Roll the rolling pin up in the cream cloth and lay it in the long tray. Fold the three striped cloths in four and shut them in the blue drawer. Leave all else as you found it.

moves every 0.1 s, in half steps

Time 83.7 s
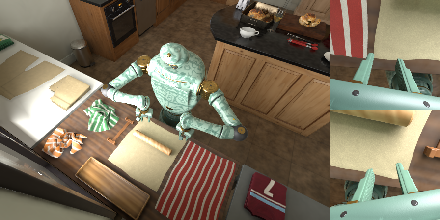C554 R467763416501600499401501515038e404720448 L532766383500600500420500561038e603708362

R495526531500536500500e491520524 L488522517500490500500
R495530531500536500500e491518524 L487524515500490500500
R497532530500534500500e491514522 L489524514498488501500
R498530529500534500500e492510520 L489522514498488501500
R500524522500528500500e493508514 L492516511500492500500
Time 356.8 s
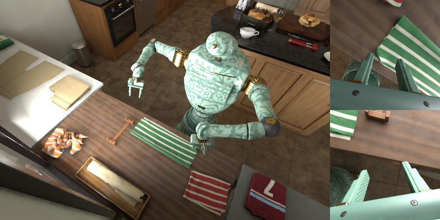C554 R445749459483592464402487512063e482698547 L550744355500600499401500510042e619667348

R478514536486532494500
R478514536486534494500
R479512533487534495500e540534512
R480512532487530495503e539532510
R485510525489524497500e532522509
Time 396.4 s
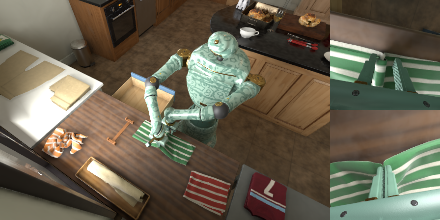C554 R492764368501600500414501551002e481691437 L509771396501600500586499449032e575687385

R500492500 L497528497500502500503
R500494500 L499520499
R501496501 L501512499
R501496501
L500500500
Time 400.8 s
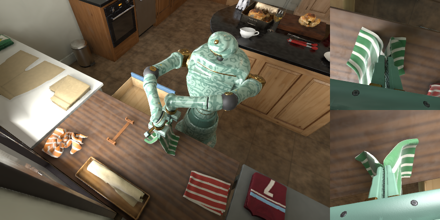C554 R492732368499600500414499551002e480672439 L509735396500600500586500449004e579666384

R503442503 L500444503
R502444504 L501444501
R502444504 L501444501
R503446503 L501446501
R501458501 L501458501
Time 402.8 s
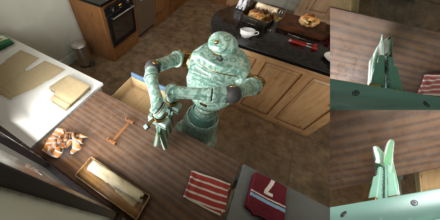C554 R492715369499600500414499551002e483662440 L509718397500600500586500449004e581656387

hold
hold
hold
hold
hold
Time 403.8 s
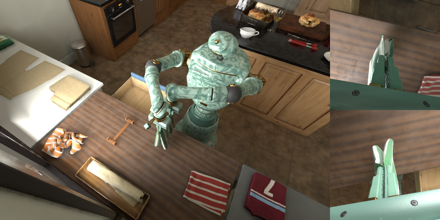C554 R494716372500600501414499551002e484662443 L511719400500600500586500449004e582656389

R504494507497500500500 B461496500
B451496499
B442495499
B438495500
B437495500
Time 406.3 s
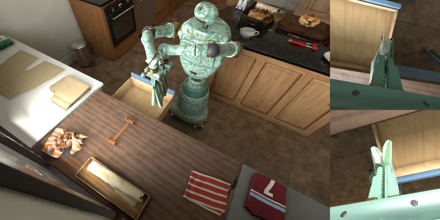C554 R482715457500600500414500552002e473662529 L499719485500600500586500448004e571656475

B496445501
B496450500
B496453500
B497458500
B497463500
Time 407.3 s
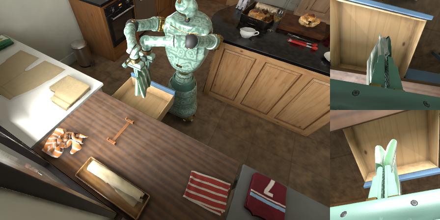C554 R452715479500600499414500551002e442662551 L468718507500600500586500449004e541656497

L504498498
hold
hold
hold
hold
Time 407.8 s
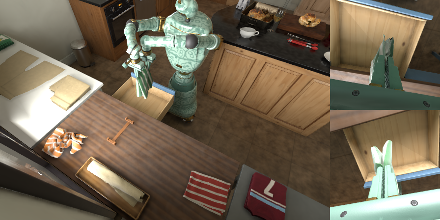C554 R452715479500600500414500551002e442662550 L469718507500600500586500449004e541656497

hold
hold
hold
hold
hold
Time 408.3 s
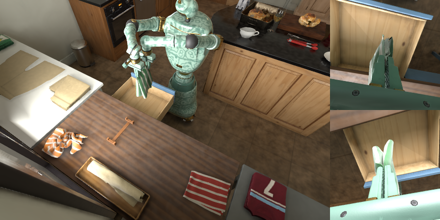C554 R452715479500600500414500551002e442662550 L469718507500600500586500449004e541656497

hold
R503498500 L503498500
R506498500 L506498500 B500498500
R510498498 L507498498 B501496500
R510500498 L510500498 B501495500
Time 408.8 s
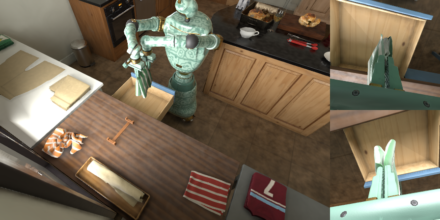C554 R452715478500600500414500551002e442662550 L469718507500600500586500449004e541656497

R511500497 L513500495 B501494499
R517500494 L517498494 B502492499
R520498494 L520498497 B502491500
R520500494 L520498494 B502490500
R524498492 L524498492 B502489499
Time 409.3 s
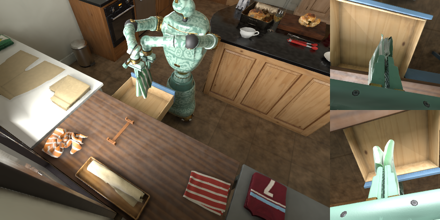C554 R452715478500600500414500551002e440662550 L469718507500600500586500448004e540655495

R527498492 L527498492 B503487499
R527498492 L528500494 B503486500
R530500492 L528500491 B503485500
R531498491 L531498491 B503485499
R535498489 L534498491 B503485499
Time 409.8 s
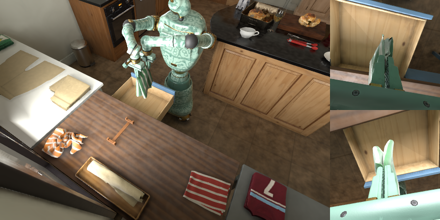C554 R452715479500600500414500552002e436662549 L469718507500600500586500448004e540653492

R532498489 L532498489 B503484499
R534500488500498500500 L534498488 B504484499
R532498489 L532498489 B504484499
R535498489 L534500488 B504483499
R534498491 L534500491500498500500 B503483499
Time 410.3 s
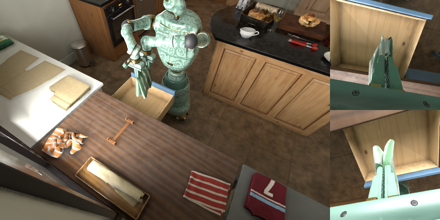C554 R452715478500600500414500551002e434663549 L469718507500600500586500448004e539651490

R531500491 L532498492 B503484499
R532500489 L531498491 B503485499
R532498489 L532498489 B503485500
R529498489 L531500491 B503486500
R527498492 L527500492 B503486499
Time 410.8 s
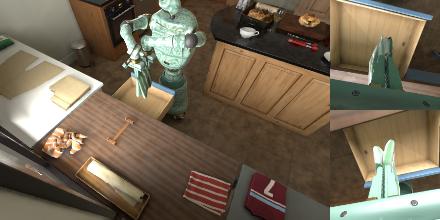C554 R452715478500600500414500552002e432663548 L469718507500600500586500449004e539650489

R527500492 L525498494 B503487499
R522500494 L522498494 B502489499
R522498494 L522498494 B502490500
R520498494 L520498494 B502491500
R515498495 L515500495 B502492500
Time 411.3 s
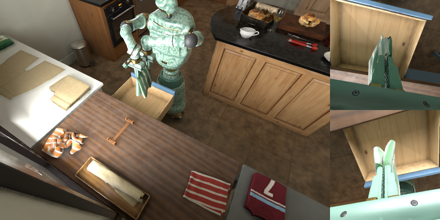C554 R452715478499600500414500552002e432664548 L469718507500600500586500448004e539650490

R511500497 L511500497 B501493499
R510498498 L510498498 B501495499
R508498500 L508498500 B501497500
hold
R503500500
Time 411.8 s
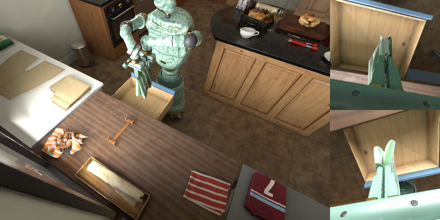C554 R452715478500600500414500552002e431664548 L469718507500600500586500448004e538650490

hold
hold
hold
hold
hold
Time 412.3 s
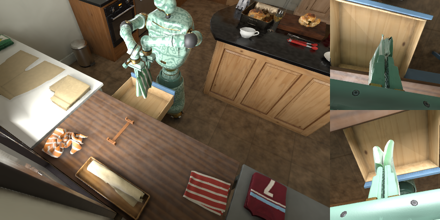C554 R452715478500600500414500552002e431664548 L469718507500600500586500448004e538650490

hold
hold
hold
hold
hold
hold
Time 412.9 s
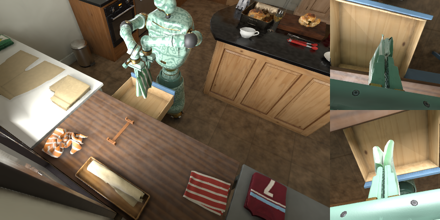C554 R452715478500600500414500552002e431664548 L469718507500600500586500448004e538650490

hold
hold
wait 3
R500502500 L501502501
R500510500e497508497 L500510500e500516494
R500524500e493520496 L499524499e498534487
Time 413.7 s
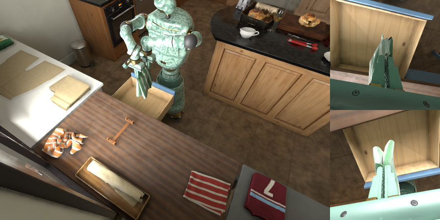C554 R452717479499600500415500552002e431665548 L469720507500600500586500448004e538651489

R499538499e486532495 L499538499e497546483
R499546499501500499500e483536492 L500546500501500499500e495550482
R501554501e481544491 L500552500e494556480
R500550500e480542492 L500548500e495554482
R500544500e480538492 L500544500e495550482
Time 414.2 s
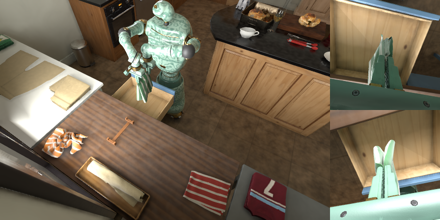C554 R452731478500600500414500552002e427675546 L469734506501600501586500448004e537665484

R501540501e480536492 L501538501e497546483
R501542501e481540491 L501542501e495548482
R500536500e483534492 L500538500e495542485
R500536500e483534492 L499538501e495544485
R500542503e481538491 L500540503e495548482
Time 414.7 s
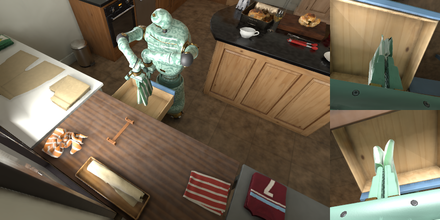C554 R452742478500600500414500552002e421685544 L469745506501600501586500448004e535677480

R500538503e483534492 L501538501e495544485
R501532501e483532492 L501534501e495540485
R503538503e481538491 L502538504e492546482
R501538501e481538491 L500538503e494548480
R500528503e483530492 L500528503499500501500e497542483
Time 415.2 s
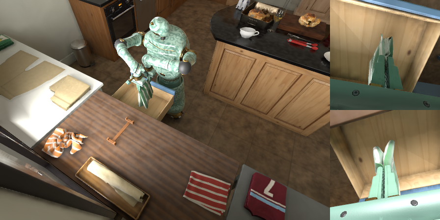C554 R452752478500600500415500552002e416695541 L469755507501600501585499448004e533690475

R502510504499500501500e490516496 L502514504e498528490
L503502503
R503496503
hold
hold
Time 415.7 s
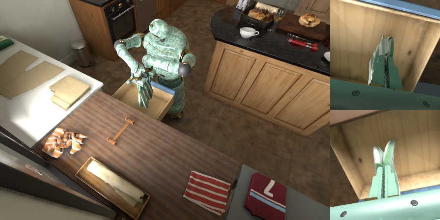C554 R452752479500600500415500552002e415696541 L469756507500600500585500448004e533693473

hold
hold
hold
R510502495499500499500 L510502495499500499500
R519502491497500497500 L521504489497500497500
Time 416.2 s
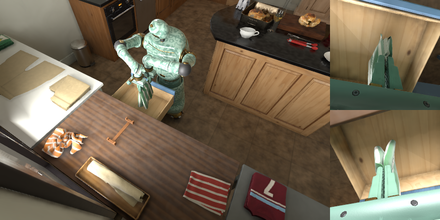C554 R453753478500600499415501552002e416697540 L470756506501600499585499448004e534693473

R531504485497500494500 L531504485497500494500
R536504482496500493500 L536504482497500494500
R538506480496500493500 L540506480496500493500
R538506480496500493500 L540506480496500493500
R538506480496500493500 L539504479496498493500
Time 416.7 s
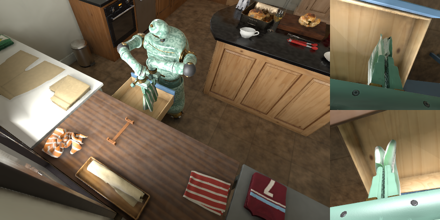C554 R462754473506600496415507552002e421700537 L479758501506600496585493448004e541692472

R538504480496498493500 L539504479496498493500
R538506480496498493500 L540506480496500493500
R538506480496500493500 L539506479497500492500
R539504479496500493500 L538504480497500492500
R535504480496500493500 L536504482496500493500
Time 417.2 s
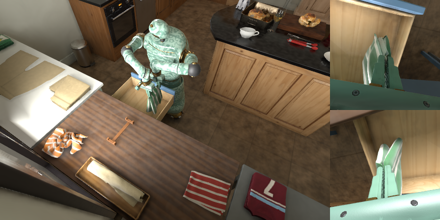C554 R473756467512599493415514551002e428703533 L490759495512599493585486449004e549692472

R528504485497500494500 L529504486496500496500
R519502491498500496500 L519502491496500496500
R508500497 L510500495
hold
hold
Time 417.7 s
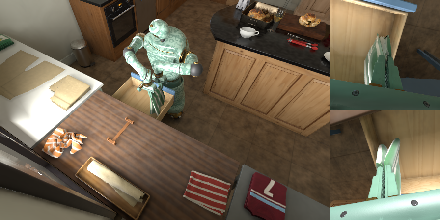C554 R476757465515599492416517551002e431705532 L494760493515599491584483449004e552691472

hold
hold
hold
hold
hold
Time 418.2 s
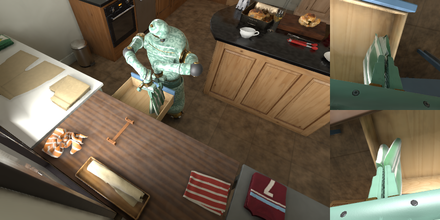C554 R476757465515599492416517551002e431705532 L494760493515599491584483449004e552691472

hold
hold
hold
hold
hold
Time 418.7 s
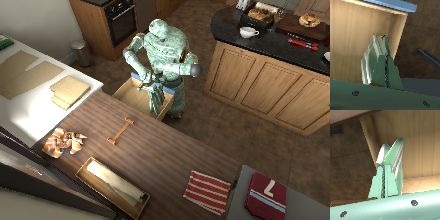C554 R476757465515599492416517551002e431705532 L494760493515599491584483449004e552691472

hold
hold
hold
hold
hold
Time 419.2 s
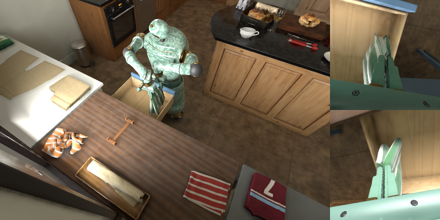C554 R476757465515599492416517551002e431705532 L494760493515599491584483449004e552691472

hold
hold
hold
hold
hold
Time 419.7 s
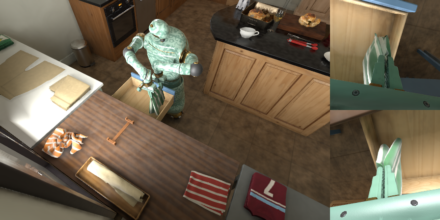C554 R476757465515599492416517551002e431705532 L494760493515599491584483449004e552691472

hold
R497508503499500499500 L497508503
R493518504497500497500 L492520506500500497500
R486528509496502496500 L485528510498500496500
R481532512496502496500 L481532512498502496500
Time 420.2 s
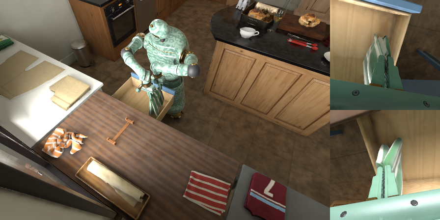C554 R474761466517598489416520551002e427707533 L491765494517598490584481449004e548693471

R475530515 L477530516497502497500
R472526518498500496500 L474526519497500497500
R470522521 L470520521497500497500
R465518522497500497500 L467518521498500496500
R464516521 L467514521
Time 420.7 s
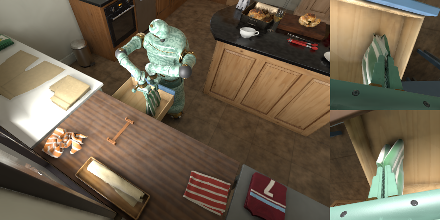C554 R466768471519597487417523551002e414711537 L484771499520597488583477449004e535696472

R467516521500500497500 L467514521499500499500
R468518522500500497500 L467518521499500499500
R467520521 L468520522497500497500
R468522520499500499500 L470522521
R471522519497500497500 L471522519499500499500
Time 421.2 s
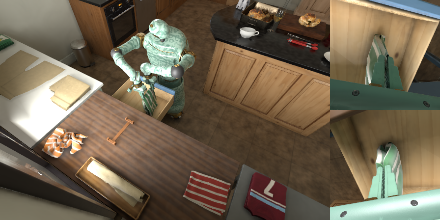C554 R458773476521597487417525551002e404715542 L476776504522597487582475449004e522699475

R471524519 L471524519499500499500
R470524518500500497500 L470524518499500499500
R471526519500500497500 L471524519499500499500
R471526519 L472526518499500499500
R472526518497500497500 L472526518497500497500
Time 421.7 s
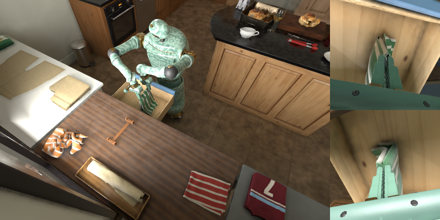C554 R449781481523596485418528550002e396719548 L467784509524596486582472450004e511704479

R472528518 L475528518498500496500
R472528518498500496500 L475528518498500496500
R474528516498500496500 L475528518497500497500
R474530516497500497500 L474528516497500497500
R475528515497500497500 L475528515497500497500
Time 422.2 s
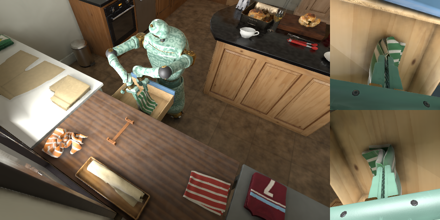C554 R442789486526595483419531550002e389725555 L460792514527595484581468451004e501710484

R482522513 L482522513
R489514509499500499500 L489514509
L496506504
R499502501
hold
hold
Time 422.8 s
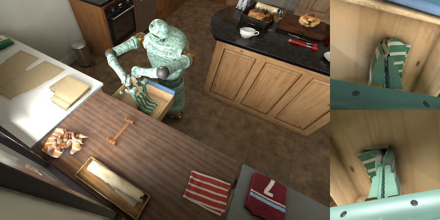C554 R439792487527595482419533550002e387728557 L458795515527595484581468451004e498713487

L500498500499500499500
hold
hold
hold
L501500501
R497500503 L497502503
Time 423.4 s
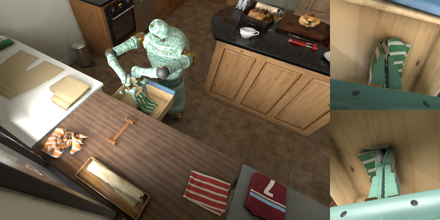C554 R439792487527595482419533550002e387728557 L458795515528595483581467451004e497713487

R493504504499498499500 L493506504
R492506506 L493506504499500499500
R492506506 L493506504
R495506506 L493506504
R495506506 L492506506
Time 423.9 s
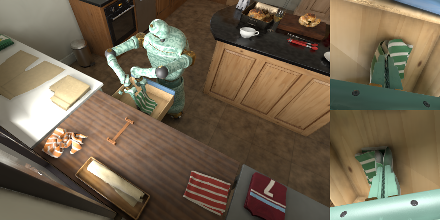C554 R437793488528594482419533549002e386729559 L456796516528594483581467451004e495714489

R492506506500500497500 L492506506499500499500
R492506506 L495506506
R492506506 L493506504
R493504504 L493506504
R493504504 L493504504500500497500
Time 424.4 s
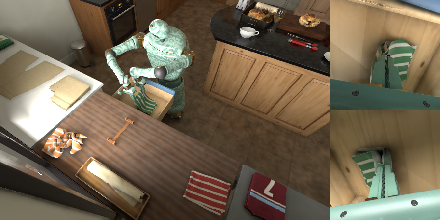C554 R435795489529594482420534549002e384730561 L453798517529594482580466451004e493716491

R493506504499500499500 L493504504
R492506506 L492506506
R493504507 L493506504
R493504507 L493506504499500499500
R493506504 L495506506
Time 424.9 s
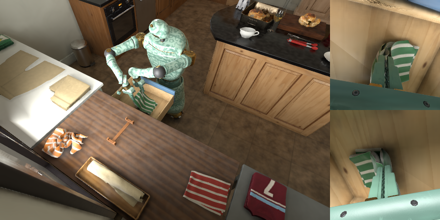C554 R433797491530594482420535548002e383731563 L451800518530594482580465451004e491717494

R493506504 L493506507
R492506506499500499500 L492504506
R493504507 L493504504499500499500
R492504506 L493504504
R493504504 L492506506
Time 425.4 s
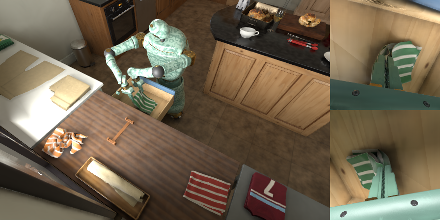C554 R431799492530593481420536548002e382732565 L449802520531593482580464451004e488719496

R493506504500500497500 L492506506
R492506506 L493506507499500499500
R492504506 L495504506
R493504507 L493504504
R493504507 L493506504e493514504
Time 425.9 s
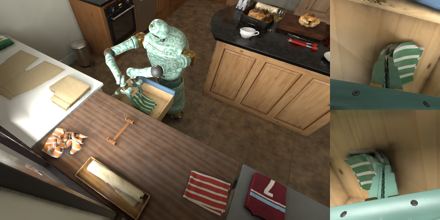C554 R429800493532593481421537548002e381733567 L447803521532593481579463452004e486721499

R492506506499500499500 L492506506499502499500e495514506
R493506504 L492504506e493512507
R493504504 L493502507499500499500
R492504506 L495504506
R492504506 L493506504
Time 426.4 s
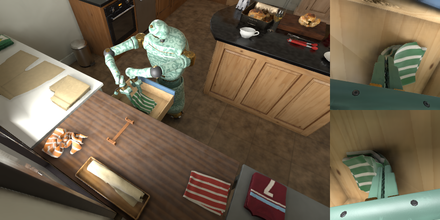C554 R427802495532593481421538548002e379735569 L445805522532593480579462452004e485724501

R492504506499500499500 L492506506499500499500
R492504506 L492504506e493518510
R492504506 L492504506e499526504
R493504504 L492504506e500530503
R493504504499500499500 L492504506e499532504
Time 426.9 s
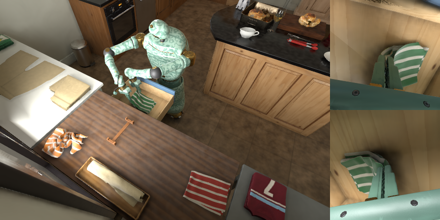C554 R424803496533592480421538548002e378735572 L442807524533592480579461452004e484729503

R493506507 L493506504499500499500e499532504
R493504507 L493506504e500534506
R495502506 L493504504e500530506
R497500503 Le502516504
hold
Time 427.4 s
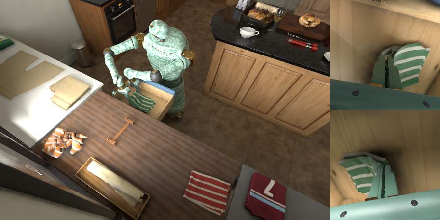C554 R423805497533592480421539548002e378736573 L441808525534592480578461452004e484736504

hold
hold
R500498500501500499512 L501498501500500500510
R499496501501500499526 L500496503499498501524
R497496503 L499494501
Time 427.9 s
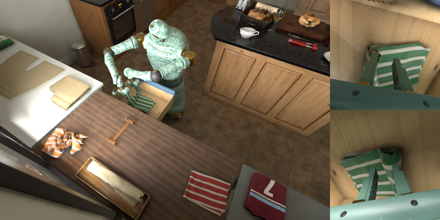C554 R422805497534592480421539548028e378736573 L441808525533592480579461452028e484736504

R496494504500500500508 L497492503500500500508e499506501
R495488506500500503500 L493488504500500500500e500508503
R490480507502500504500 L490482507502500504500e500502500
R486470509504500507500 L486470512503500508500e501490496
R483458512506500511504 L481460512506500511504
